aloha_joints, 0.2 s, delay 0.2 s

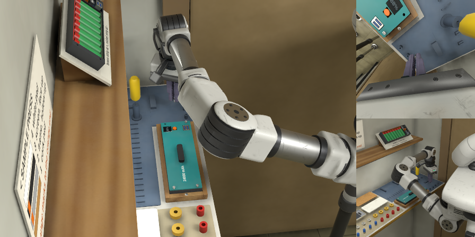R joints 5 113 92 93 65 84 -152, 548 -440 52, -4 -6 -100, 82 -57 0, 5. Torso joints 476. Camera 899 635 1021, -23 -69 -68, -95 32 0
[0.089, 1.977, 1.599, 1.615, 1.135, 1.462, -2.654, 0.05, 0.476]

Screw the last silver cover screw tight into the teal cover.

[-0.104, 1.928, 1.514, 1.696, 1.184, 1.522, -2.722, 0.06, 0.478]
